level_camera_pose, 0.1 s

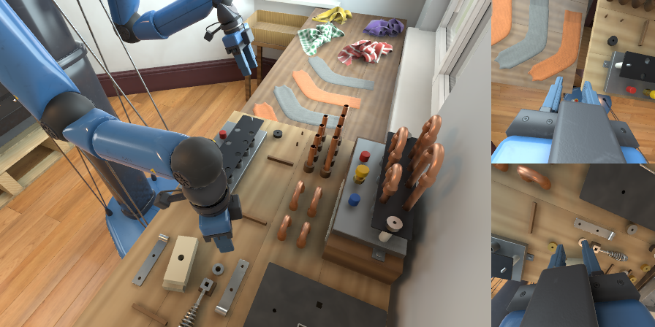R -60 527 262, 10 99 -4, 12 -5 -99, 34. L -5 479 830, 34 93 -15, -42 0 -91, 40. Base. Camera 628, -3 75 66, 100 3 0
R485632316510599496512495401034 L499620457534593485458500409040 B500500500

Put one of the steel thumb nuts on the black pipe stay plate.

R485633303512599494496495400034
